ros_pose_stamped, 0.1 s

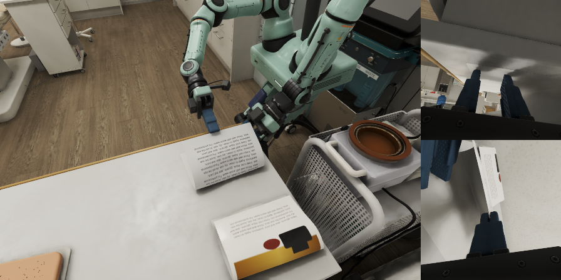R 415 345 871, 0 96 -28, 0 28 96, 2. L 334 349 800, 78 1 -63, -1 100 0, 33. Camera 553 759 1308, -20 -64 -74, -95 33 -3
right_pose: {position: {x: 0.4154, y: 0.3449, z: 0.8714}, orientation: {x: 0.001, y: 0.801, z: 0.598, w: 0.001}}
right_gripper: {position: 0.0017}
left_pose: {position: {x: 0.3337, y: 0.3494, z: 0.7995}, orientation: {x: -0.006, y: 0.902, z: 0.005, w: 0.432}}
left_gripper: {position: 0.0332}

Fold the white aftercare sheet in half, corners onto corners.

right_pose: {position: {x: 0.4167, y: 0.3210, z: 0.8428}, orientation: {x: 0.003, y: 0.810, z: 0.586, w: -0.010}}
right_gripper: {position: 0.0000}
left_pose: {position: {x: 0.3326, y: 0.3407, z: 0.7927}, orientation: {x: -0.003, y: 0.906, z: 0.001, w: 0.423}}
left_gripper: {position: 0.0340}
